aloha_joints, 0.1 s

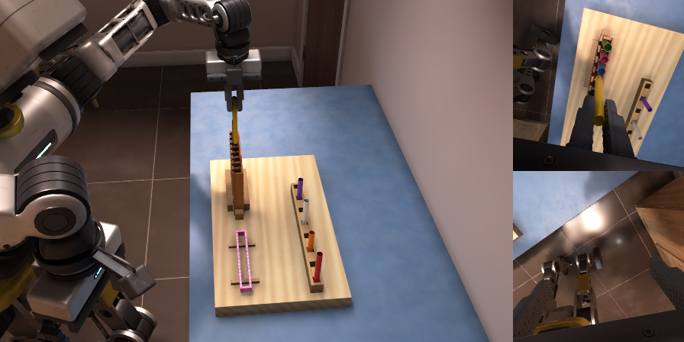R joints -16 135 37 101 -46 93 -146, 373 -278 1200, 0 0 -100, 0 -100 0, 110. L joints 129 77 -109 115 -74 104 -31, 350 349 1094, 0 0 -100, 94 34 0, 11. Torso joints 423. Base. Camera 646 -572 1754, -19 72 -66, 97 26 0
[2.257, 1.342, -1.898, 2.005, -1.286, 1.817, -0.546, 0.10, -0.283, 2.350, 0.641, 1.771, -0.797, 1.617, -2.555, 1.00, 0.423, 0.000, 0.000, 0.000]

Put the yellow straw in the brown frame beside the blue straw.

[2.241, 1.350, -1.904, 2.014, -1.299, 1.801, -0.548, 0.09, -0.284, 2.350, 0.641, 1.771, -0.797, 1.617, -2.554, 1.00, 0.423, 0.000, 0.000, 0.000]
